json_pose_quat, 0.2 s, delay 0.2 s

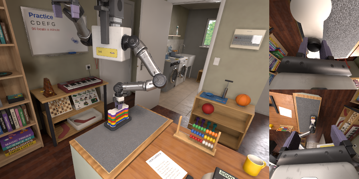R 569 100 818, 0 0 -100, 0 -100 0, 94. L 220 193 173, 1 0 -100, 55 84 1, 38. Base. Camera 1116 670 763, -86 -33 -39, -38 92 6
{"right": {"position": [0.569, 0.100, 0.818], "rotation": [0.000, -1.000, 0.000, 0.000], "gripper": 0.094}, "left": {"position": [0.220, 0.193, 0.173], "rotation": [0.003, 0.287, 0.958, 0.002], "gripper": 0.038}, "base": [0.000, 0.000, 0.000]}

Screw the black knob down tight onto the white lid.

{"left": {"position": [0.219, 0.193, 0.173], "rotation": [0.002, 0.299, 0.954, 0.001], "gripper": 0.060}}
